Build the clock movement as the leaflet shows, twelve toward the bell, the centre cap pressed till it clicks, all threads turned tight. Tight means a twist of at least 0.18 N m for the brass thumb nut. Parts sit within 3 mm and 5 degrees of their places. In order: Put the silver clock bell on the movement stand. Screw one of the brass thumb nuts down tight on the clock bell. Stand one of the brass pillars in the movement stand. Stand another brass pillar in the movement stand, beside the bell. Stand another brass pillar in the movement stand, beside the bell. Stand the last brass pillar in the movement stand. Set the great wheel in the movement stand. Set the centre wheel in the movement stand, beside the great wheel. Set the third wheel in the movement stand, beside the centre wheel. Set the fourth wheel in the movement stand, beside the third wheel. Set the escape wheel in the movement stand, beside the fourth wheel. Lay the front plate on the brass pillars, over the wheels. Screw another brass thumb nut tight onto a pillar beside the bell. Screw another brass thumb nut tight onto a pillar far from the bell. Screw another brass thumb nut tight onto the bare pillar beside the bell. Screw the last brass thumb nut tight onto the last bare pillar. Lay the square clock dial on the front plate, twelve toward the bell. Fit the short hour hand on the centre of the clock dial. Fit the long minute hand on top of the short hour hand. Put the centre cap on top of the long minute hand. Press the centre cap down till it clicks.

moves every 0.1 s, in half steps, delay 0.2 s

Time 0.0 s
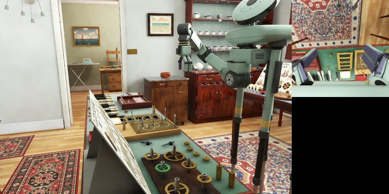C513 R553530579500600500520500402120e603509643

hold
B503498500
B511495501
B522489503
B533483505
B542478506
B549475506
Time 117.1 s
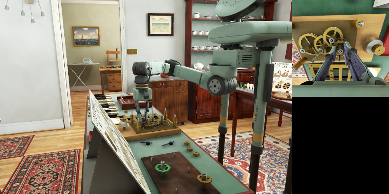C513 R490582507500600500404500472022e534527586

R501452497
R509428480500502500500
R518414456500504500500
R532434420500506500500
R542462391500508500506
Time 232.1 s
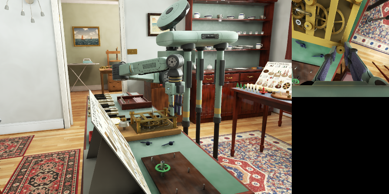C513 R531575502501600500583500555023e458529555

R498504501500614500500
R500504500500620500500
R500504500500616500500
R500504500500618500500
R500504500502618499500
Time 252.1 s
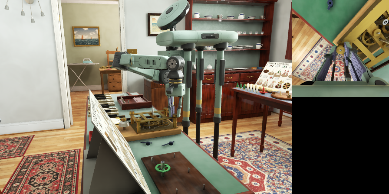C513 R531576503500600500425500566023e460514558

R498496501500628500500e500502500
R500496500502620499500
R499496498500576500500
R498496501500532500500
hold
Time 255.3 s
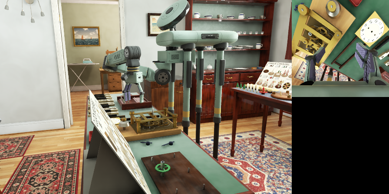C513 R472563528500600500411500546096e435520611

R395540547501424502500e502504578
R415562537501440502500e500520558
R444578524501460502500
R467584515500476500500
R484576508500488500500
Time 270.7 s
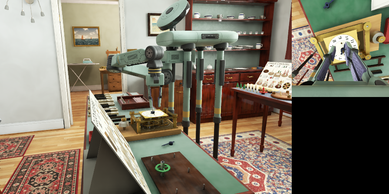C513 R508563501500600500403500477028e450519568

R525500445498398501500e535494458
R525500445498400501500
R527504444498398501500
R525510445499400498500
R526518447499400498500e536502467
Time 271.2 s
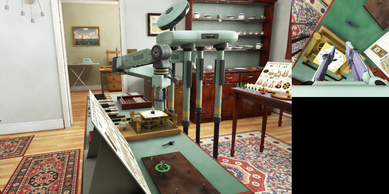C513 R514563487500600501459500409031e460521555

R525528448498402501500e539498467
R523542449498408501500
R522560452499412498500
R516576465499434498500
R510580478498456501500
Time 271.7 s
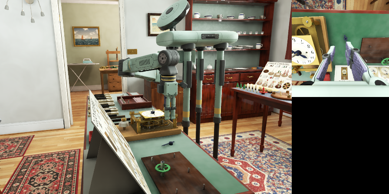C513 R521572473500600501542501409031e470526546

R505568490498478501500
R502554496498490501500
R500530500
hold
hold
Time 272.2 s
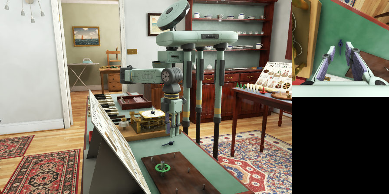C513 R522588470499600500560501420031e470534543

hold
hold
R499520498499502498500
R499540498499504498500
R499548498
R500538500500502500476
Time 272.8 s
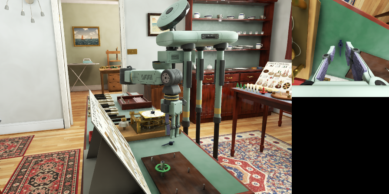C513 R522591470500600500560500420031e470536544

R500522500
hold
hold
hold
hold
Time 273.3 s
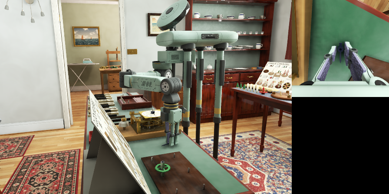C513 R522597470500600500558500419017e469538544

hold
hold
R500496500
R500478500
R500454500
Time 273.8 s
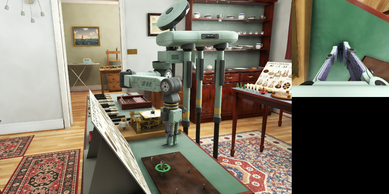C513 R522597470500600500559500419016e469538544

R498420501
R497394507500506500500
R490378522502522499500
R481382542503540501500
R468408568503564501500
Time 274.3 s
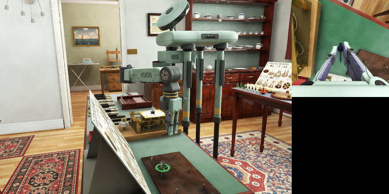C513 R522579471500600499556499417016e469527545

R458440589500586500500
R452470599500598500500
R451490604502600499500
R452500603503600498500
R455504597503594498500e446482589
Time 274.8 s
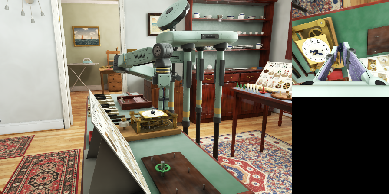C513 R512561491500600499491499400016e455515564

R465510574502572499500
R478516546502546499500
R490512522502522499500
R495506508503508501500
hold
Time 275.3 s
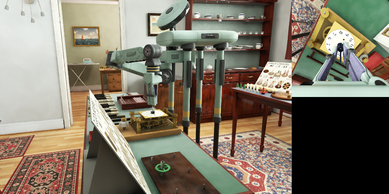C513 R504563510500600500434500425016e446513579

R502500499500500500500
R500500500
R500506500
R500512500
R500516500
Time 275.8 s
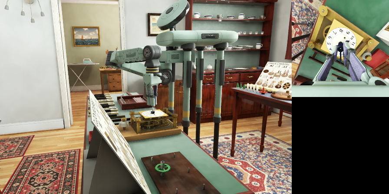C513 R503563510500600500433500426016e446513579

R500516500
R500510500
hold
hold
R500508500
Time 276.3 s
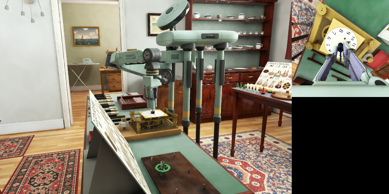C513 R503566510500600500433500426016e445514579

R500516500
R500520500
R500516500
R500510500
R500504500500500500511
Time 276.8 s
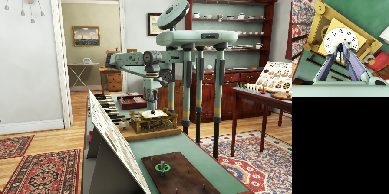C513 R503569510500600500433500425016e445515579

hold
hold
hold
R500496500
R498478501
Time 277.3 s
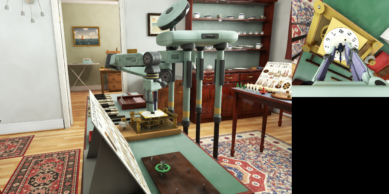C513 R503570510500600500433500425027e445516579

R493462509500506500500
R471462541500526500500
R447476579500548500540
R429488603500562500540
R424496611500566500540
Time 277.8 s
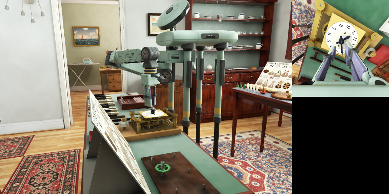C513 R498563518500600500421500438027e442511589

R424500611502566499540
R426502610502566499540e494502646
R424500611502568499540e506508650
R423500612503568501500
R424500611503566501500
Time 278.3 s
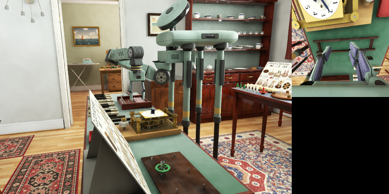C513 R478563547500600499400500494063e439511628

R424502611503568501500
R424502611502568499500
R423500612502568499500
R424500614501568502500
R424500611501566502500
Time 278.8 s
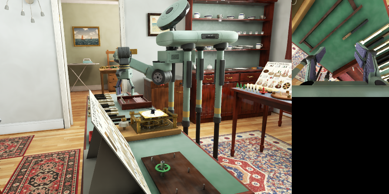C513 R458563576501600499414501552085e452514665

R425500608503566501500
R423500612502568499500
R421500613503568501500e569512561
R421500613501568502500e565510550
R426502610501566502500e559500537
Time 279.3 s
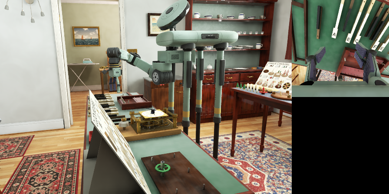C513 R439562605500600499459501591085e472517687

R423500612501568502500e554498531
R424500611503566501500e537496520
R422500610503566501500
R423500609503566501500
R423500609501568502500
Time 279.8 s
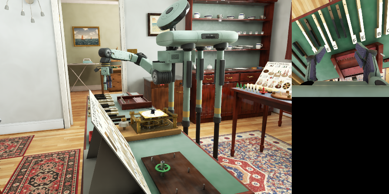C513 R419563633501600500518500598085e484517695

R423500609501568502500
R421500613501568502500
R422502607503564501500
R422504607503564501500
R425512604501564502500
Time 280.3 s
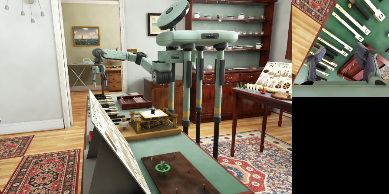C513 R400563662501600499571500570085e483516694

R430524598502562503500
R444544578504548502500
R457558556503534501500
R472560531501520502500
R486550511
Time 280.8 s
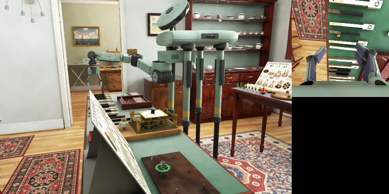C513 R384571685501600499596499529085e473520690

R496530500503502501500
hold
hold
hold
hold
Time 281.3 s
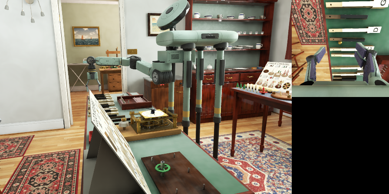C513 R383578687500600500597499525085e472523690

hold
R512516497504500479500
R524534497510500459500
R525548494513500452500
R521552497511500461500
R514548496506500475500e462516467
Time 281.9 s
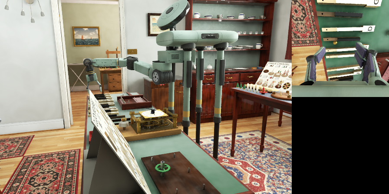C513 R386583686522597506594477525085e463525683

R504542500
R500532500
R500528500
R500516500
hold
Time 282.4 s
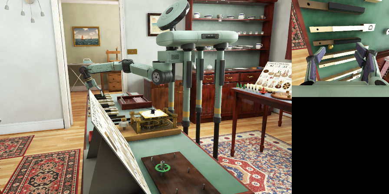C513 R388594686533594508591466524085e458529679

R500500500
hold
R501500502
R507500503
R515500505
R523500507
R528500509
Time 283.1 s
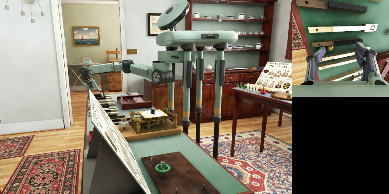C513 R389595686533594508591466524085e459529681

R536500509
R540498509
R542498512
R542498512
R541500510
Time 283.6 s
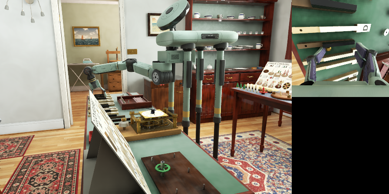C513 R397594689532594509591466524085e468527688

R543500509
R544500511
R544500511
R542500512
R541500510
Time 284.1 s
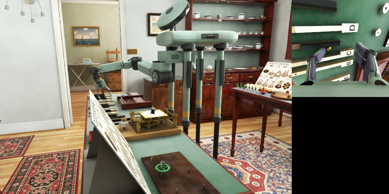C513 R409594691532594508591467524085e479524694

R539500511
R539500511
R538500512
R537500511
R534500510
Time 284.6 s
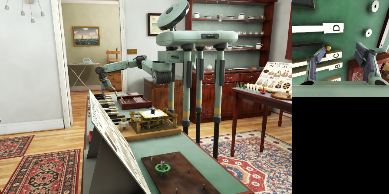C513 R419594694532594508591467524085e489522698

R531498509
R515492505
R498484501500500500500
R486472497497500511500
R484466496494500525460
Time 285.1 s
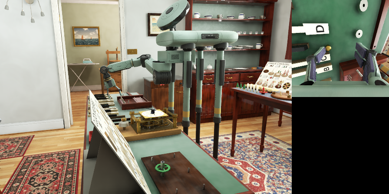C513 R426593696532594508591467524085e494520700

R476470496490500541460
R469482495487500552460
R477492497488500538460
R490498499495500515460
R497500499499500503463
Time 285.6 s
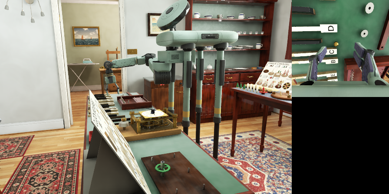C513 R420587695503600501597497526071e509520703

hold
hold
hold
hold
hold
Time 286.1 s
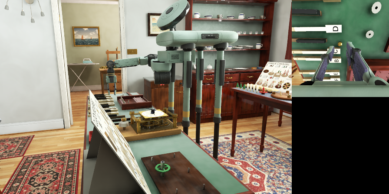C513 R420587695500600500597500526030e509520703

R496524500
R494548501
R496556500
R500546500500500500470
R502524499
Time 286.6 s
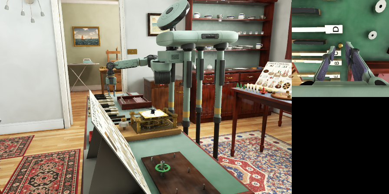C513 R419593695500600500597500526030e508524704

hold
R500500500
hold
hold
hold
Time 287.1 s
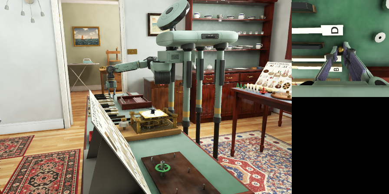C513 R419598695500600500597500526014e508525704

hold
R500496500
R500478500
R500454500e503488498
R502420499e506472494
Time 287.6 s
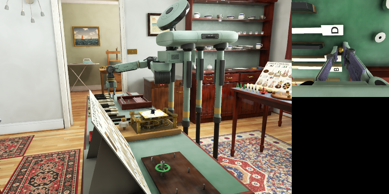C513 R419597695500600500597500526014e508524704

R503392493500498500500e507452489
R511376475500494500500
R521386453499488498500
R535410423499480498500
R547440399499474498500e521492499
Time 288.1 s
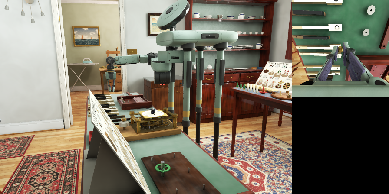C513 R420573692499600500596501528014e511513701

R554468384500472500500e517512506
R553490379499470498500
R555500378499470498500
R556500375497470499500
R558502374497470499500
